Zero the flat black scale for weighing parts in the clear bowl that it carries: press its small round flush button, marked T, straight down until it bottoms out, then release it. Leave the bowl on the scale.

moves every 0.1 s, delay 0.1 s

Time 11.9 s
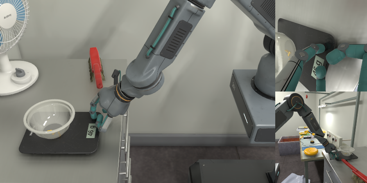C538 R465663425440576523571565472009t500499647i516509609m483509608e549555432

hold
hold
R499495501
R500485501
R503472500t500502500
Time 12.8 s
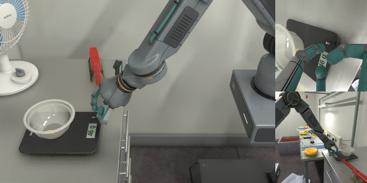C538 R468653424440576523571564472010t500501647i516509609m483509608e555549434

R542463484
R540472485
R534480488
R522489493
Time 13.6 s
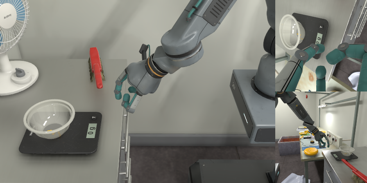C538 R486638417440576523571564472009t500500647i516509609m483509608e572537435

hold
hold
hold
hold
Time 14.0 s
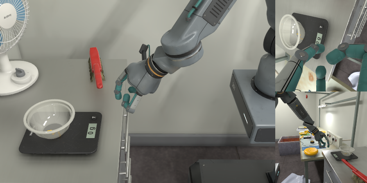C538 R486638417440577523571564472009t500500647i516509609m483509608e572537435

hold
hold
hold
hold
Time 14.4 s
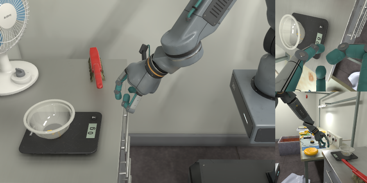C538 R486638417440577523571564472009t500500647i516509609m483509608e572537435

done
